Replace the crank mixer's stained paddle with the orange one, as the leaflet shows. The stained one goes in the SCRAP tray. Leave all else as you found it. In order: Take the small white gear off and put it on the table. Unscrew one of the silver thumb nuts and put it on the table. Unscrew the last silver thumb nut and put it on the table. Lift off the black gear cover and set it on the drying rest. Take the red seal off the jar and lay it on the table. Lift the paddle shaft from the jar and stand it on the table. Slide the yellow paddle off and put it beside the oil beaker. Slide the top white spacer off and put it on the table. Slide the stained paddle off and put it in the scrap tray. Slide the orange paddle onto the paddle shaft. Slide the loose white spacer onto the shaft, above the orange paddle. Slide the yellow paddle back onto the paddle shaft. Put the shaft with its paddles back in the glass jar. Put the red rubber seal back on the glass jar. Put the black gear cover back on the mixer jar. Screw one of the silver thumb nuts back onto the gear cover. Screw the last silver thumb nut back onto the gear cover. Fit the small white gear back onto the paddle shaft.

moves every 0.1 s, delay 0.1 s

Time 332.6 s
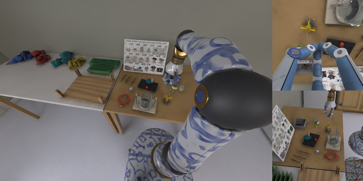C551 R547600351498600498426500567000t500494648i507504648m492504647e538531272

R452486493499502501500t500530478i464478464m534481468
R453488484499502502500
R459493479499502502500
R467500476499502502500
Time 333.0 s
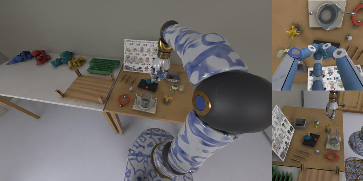C551 R527594346497600497428500569000t500496647i504504647m494504646e538531267

R478504481499502502500
R490503491
R497501498499500501500
hold
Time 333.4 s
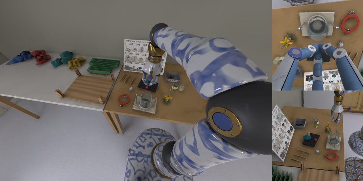C551 R519595340495600496429499571000t500496647i504504647m494504646e540530263

hold
R514508502t500526481i468480469m530483473
R528516505501500499500t500511490i483488484m516491486
R538522507501500498500t500492498i504500496m497502498
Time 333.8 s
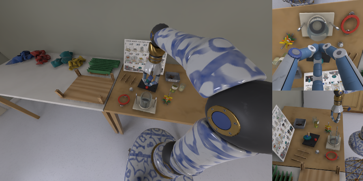C551 R523597341495600496429499571000t500496646i504505647m494504646e540530263

R541524507501500498500t500484501i514506500m488507501
R543525508502500498500t500486501i513507501
R544525508
R543525508501500498500
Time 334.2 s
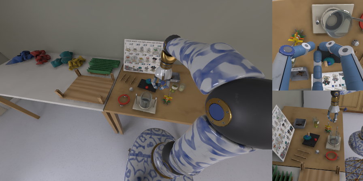C551 R540608344497600498429500571020t500481646i516509646m484509646e540530266

R542525507501500498500e493502515
R539522507502500498500
R532518506502500498500
R519511503
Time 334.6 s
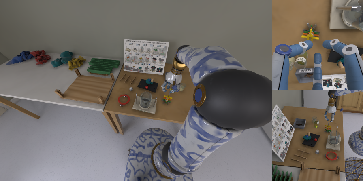C551 R557618347499600499429500571025t500479646i518511647m482510647e538532274

R507503501
hold
hold
R500511500t500502501i497498500m503499500
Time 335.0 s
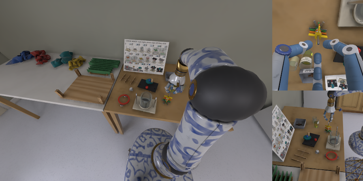C551 R561620348500600500429500571026t500479646i518511647m482510647e537532274

R500520501t500501500i498499499m502499499
R500520501t500505498i493496497m507496497
R500513500t500501500i499500500m500499500
R500507499t500504499i495497498m504497498
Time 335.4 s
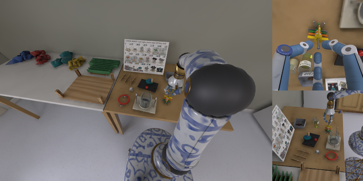C551 R561627348500600500429500571018t500482645i514508645m486508645e536533277

Rt500499501i501501501m499501501
Rt500501500i499499500m501499500
Rt500504498i495497498m506497498
Rt500501500i500500501m500500501
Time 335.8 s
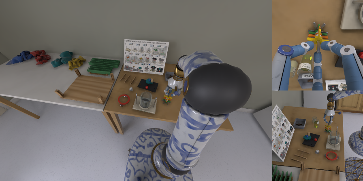C551 R561628348500600500429500571014t500484646i513507645m487507645e536533278

R499500501t500504499i495497498m504498498
R498500502t500498501i501501501m499501501
Rt500498501i503502501m497502501
hold
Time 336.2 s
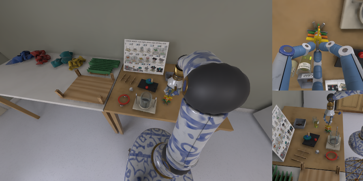C551 R560628348500600500429500571012t500485646i511507645m489507645e536533278

hold
Rt500504501i497498501m503498501
Ri497498501m503498501
Rt500505500i496498500m504498500
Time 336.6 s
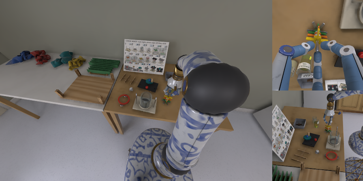C551 R560628348500600500429500571011t500486647i512507647m488507647e536533278

Rt500506500i495497500m505497500
Rt500506500i495497500m505497500
Rt500505500
Rt500503498i497498498m503498498
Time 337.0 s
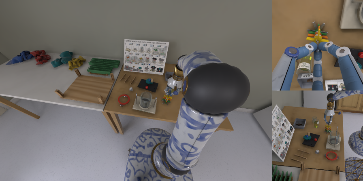C551 R560628348500600500429500571004t500491648i509505648m491505648e536533278

Rt500507495i492495494m508495494
Rt500511493i487492491m513492491
Ri486492491m514492491
hold
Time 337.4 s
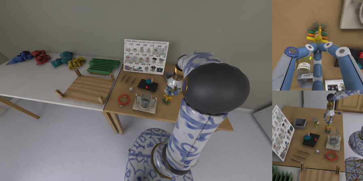C551 R560628348500600500429500571002t500492646i508505646m492505646e536533278

hold
R500495500t500517490i479487484m522488484
R500490500t500526482i469482472m531482472
R500485500t500527481i468481470m532481470
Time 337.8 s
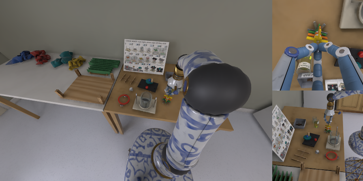C551 R560626348500600500429500571000t500492646i507504646m493504646e536533277

R500484500t500527481
R500489500
hold
R500499500
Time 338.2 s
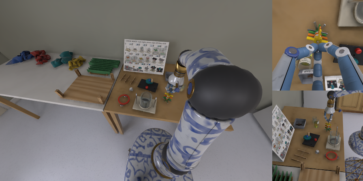C551 R560622348500600500429500571000t500493646i507504646m493504646e537532275

hold
R500497500
R499483500
R496467501
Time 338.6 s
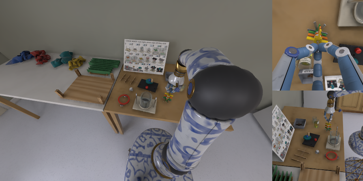C551 R560619348500600500429500571000t500493646i507504646m493504646e538532274

R488458504
R477458508
R466464508
R457472506
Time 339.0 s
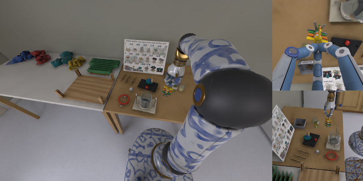C551 R551602351500600500429500571000t500493646i507504646m493504646e538531271

R452480501
R450486494
R452488484
R455490478
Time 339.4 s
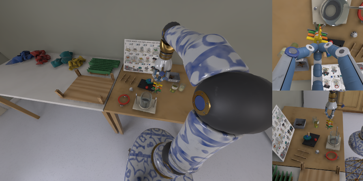C551 R530595348501600500429500571000t500493646i507504646m493504646e538531267

R463497475
R472504477
R484504486
hold
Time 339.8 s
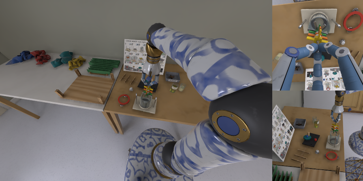C551 R518595340501600500429500571000t500493646i507504646m493504646e541530262

hold
hold
R500502500
R500505500
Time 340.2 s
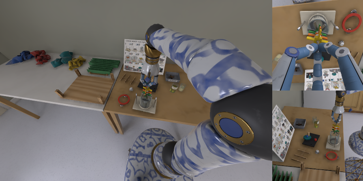C551 R518595340500600500429500571000t500493646i507504646m493504646e541530262

R500506501
R500506501
R501508500
R501509500
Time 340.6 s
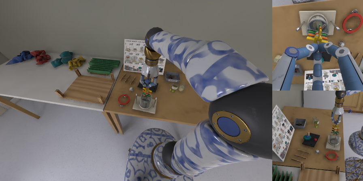C551 R518598340500600500429500571000t500493646i507504646m493504646e541530262

R500505500
hold
hold
Ri468481470m532482470
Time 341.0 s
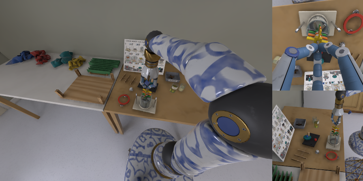C551 R518600340500600500429500571000t500493646i507504646m493504646e541530262

R500502500
R500512500
R500523500
R500529500
